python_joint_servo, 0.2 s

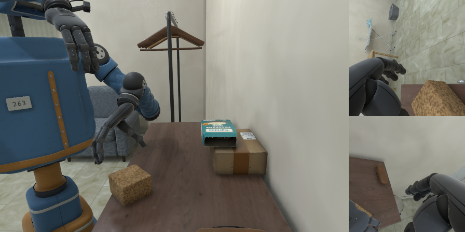R joints 115 4 -79 98 -103 102 -89, 426 68 365, 0 0 -100, 100 0 0, 96, tips 17 -13 122, 29 106 124, 6 107 125, -18 107 121. L joints 32 32 -28 122 57 -80 -52, 463 131 119, 50 0 -87, 3 100 1, 96, tips 17 22 117, 30 -115 118, 6 -116 120, -19 -116 116. Torso joints 448. Camera 989 -119 387, -73 62 -28, 66 75 -4
right.servo_j([2.014, 0.067, -1.376, 1.702, -1.796, 1.775, -1.553])
right.gripper.move(0.096)
right.move_thumb(0.017, -0.013, 0.122)
right.move_index(0.029, 0.106, 0.124)
right.move_middle(0.006, 0.107, 0.125)
right.move_ring(-0.018, 0.107, 0.121)
left.servo_j([0.557, 0.556, -0.480, 2.132, 1.003, -1.404, -0.899])
left.gripper.move(0.096)
left.move_thumb(0.017, 0.022, 0.117)
left.move_index(0.030, -0.115, 0.118)
left.move_middle(0.006, -0.116, 0.120)
left.move_ring(-0.019, -0.116, 0.116)
torso.move(0.448)

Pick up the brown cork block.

left.servo_j([0.525, 0.552, -0.491, 2.106, 0.987, -1.359, -0.926])
